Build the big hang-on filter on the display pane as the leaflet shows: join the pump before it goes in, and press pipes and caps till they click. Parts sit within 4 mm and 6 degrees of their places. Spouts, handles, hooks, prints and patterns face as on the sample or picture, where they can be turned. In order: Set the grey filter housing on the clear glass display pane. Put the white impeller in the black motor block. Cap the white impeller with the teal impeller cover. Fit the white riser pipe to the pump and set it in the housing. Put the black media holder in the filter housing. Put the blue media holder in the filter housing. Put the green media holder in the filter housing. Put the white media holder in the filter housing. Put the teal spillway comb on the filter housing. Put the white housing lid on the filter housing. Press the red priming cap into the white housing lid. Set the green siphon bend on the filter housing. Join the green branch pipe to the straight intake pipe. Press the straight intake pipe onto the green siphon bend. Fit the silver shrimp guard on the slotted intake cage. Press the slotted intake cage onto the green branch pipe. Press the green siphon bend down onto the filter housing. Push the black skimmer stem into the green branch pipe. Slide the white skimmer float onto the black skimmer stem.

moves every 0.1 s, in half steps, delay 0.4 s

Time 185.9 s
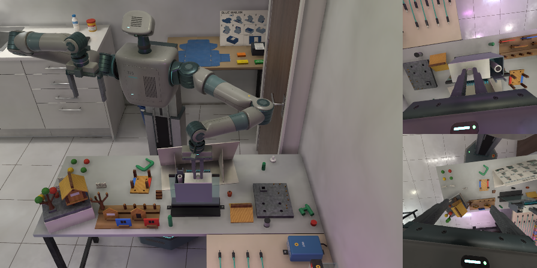C540 R369730590500600500597500474128e294678626 L488807539500600501400500500019e560746583

L498494500
L499486502
L500470502
L505454503500502500500
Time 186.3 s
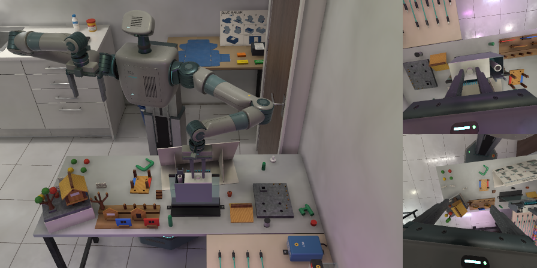C540 R369730590500600500597500474128e294678626 L488806539500600501400500500035e561746583

L521446501500508500500
L545446499502516500500
L575458496503526497524
L605472493503536495500
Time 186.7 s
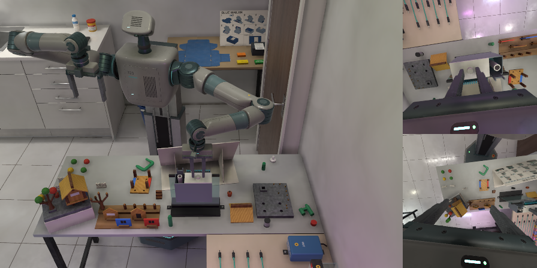C540 R369730590500600500597500474128e294678626 L489803539500600501400500500035e561745583

L627486490503544495500
L639492489502548493500
L646496490502550491500
L646498490502550489500
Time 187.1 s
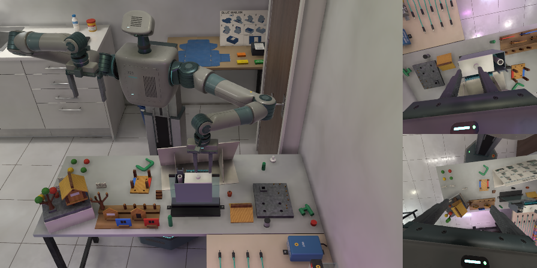C540 R369730590500600500597500474128e294678626 L496796538501600502400501510059e563742586

L647498487502550489500
L647498487503550487500
L647502487503550485500
L641514489503550485500
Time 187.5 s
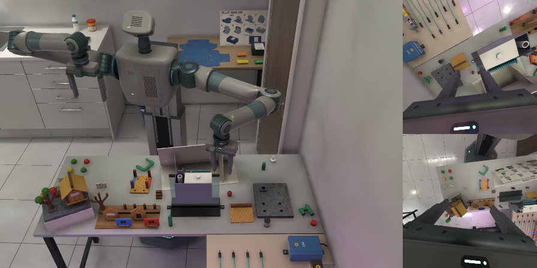C540 R369730590500600500597500474128e293678626 L519795536504600502407503535059e570741596

L633532490503550485500
L625552490503548485500
L617570490502548483500
L611586490504548483500
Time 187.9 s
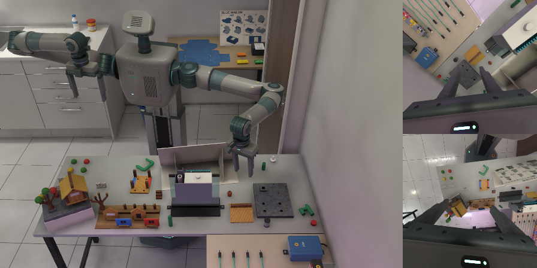C540 R369730590500600500597500474128e293679626 L542796534511599502420508560059e575739605

L607594491504548481500
L607600491504548481500
L607600491505548480500
L605600491505548480500
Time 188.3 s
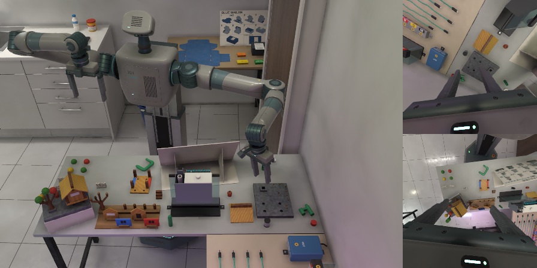C540 R369730590500600500597500474128e293679626 L563804531519598500440512579059e578739612

L602600490507548480500
L602600490507548480500
L602600490509546479500
L604600489509546479500e488526466
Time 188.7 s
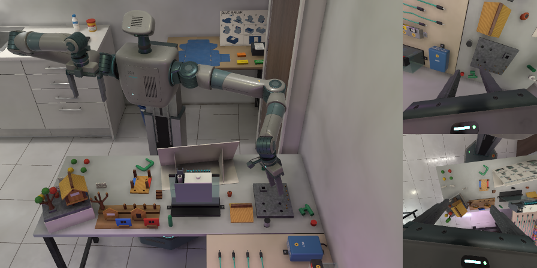C540 R369730590500600500597500474128e293679626 L580821530529596497464514592059e579740614

L602600490512546481500e481532463
L602598488512546481500e478538458
L596594489512542481500
L584586490510536481500
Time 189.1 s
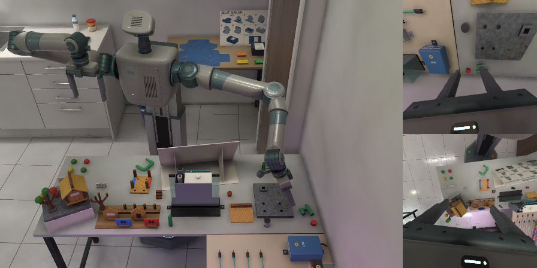C540 R369730590500600500597500474128e293679626 L597837528537592493490511599059e578743612

L568572492507528486500
L550556494504520491500
L532538494
L516524498
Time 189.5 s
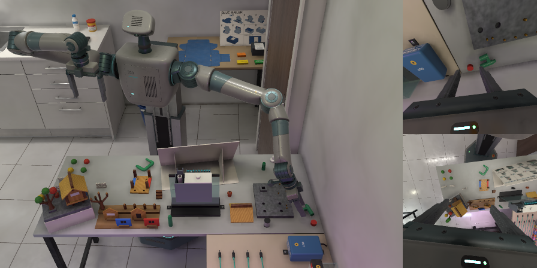C540 R369730590500600500597500474128e293678626 L614853526545589490515504599059e575749607

L506512499500502498500
hold
hold
hold
